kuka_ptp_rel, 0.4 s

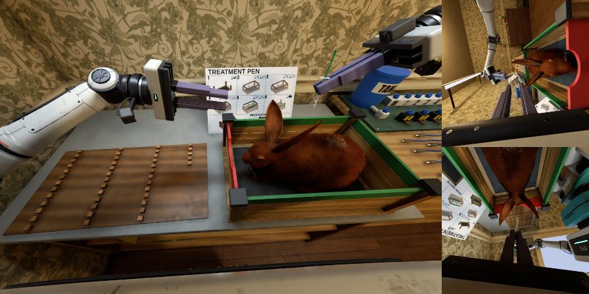R joints 90 66 -69 79 138 -92 -48, 475 -266 1160, 1 81 -58, -95 18 24, 7. L joints 66 43 -62 97 140 -49 27, 472 -24 1135, -4 -99 -15, -1 15 -99, 22. Torso joints 375. Base. Head -3 50. Camera 147 -4 1340, 64 -3 -76, -5 -100 0

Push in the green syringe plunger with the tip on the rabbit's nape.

R: PTP_REL {A1 -8.93, A2 4.09, A3 -3.60, A4 6.28, A5 0.20, A6 9.08, A7 -12.21}
R: GRIP(0.0)
L: PTP_REL {A1 -5.26, A2 -6.18, A3 1.74, A4 -0.57, A5 0.61, A6 7.27, A7 3.49}
